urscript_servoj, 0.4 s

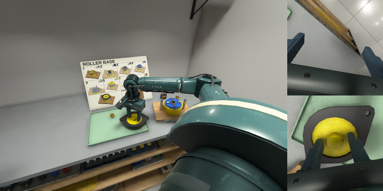R joints 59 69 -65 106 -101 89 -72, 421 -358 46, -1 0 -100, 96 28 -1, 46. L joints 104 25 -70 89 -77 115 -111, 443 98 324, 0 0 -100, 0 100 0, 110. Torso joints 349. Base. Head -48 35. Camera 88 -65 495, 55 -61 -57, -74 -67 0
servoj([1.0225, 1.2022, -1.1297, 1.8423, -1.7668, 1.5520, -1.2571]) # right
rq_move(148) # right
servoj([1.8125, 0.4388, -1.2286, 1.5561, -1.3361, 2.0093, -1.9334]) # left
rq_move(0) # left
set_torso([0.349])
set_base([0.000, 0.000, 0.0000])
set_head([-0.8354, 0.6091])

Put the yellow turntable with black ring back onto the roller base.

rq_move(255) # right
set_base([0.000, 0.000, -0.0001])
